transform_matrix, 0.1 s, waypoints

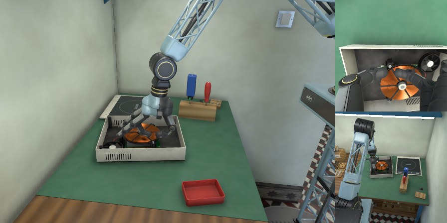R 739 -29 82, 10 0 -99, 99 8 10, 15, tips 0 -20 158, 30 124 157, 0 18 160, -30 125 157. Base. Camera 685 741 557, 0 -90 -43, -100 -2 4
matrix: -0.079 0.991 0.105 0.739 0.997 0.079 0.004 -0.029 -0.004 0.105 -0.995 0.082; gripper: 0.015; thumb: 0.000 -0.020 0.158; index: 0.030 0.124 0.157; middle: 0.000 0.018 0.160; ring: -0.030 0.125 0.157
base: 0.000 0.000 0.000

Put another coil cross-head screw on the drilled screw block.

matrix: -0.079 0.991 0.106 0.741 0.997 0.079 0.004 -0.033 -0.004 0.106 -0.994 0.061; index: 0.030 0.124 0.158; middle: 0.000 0.018 0.161
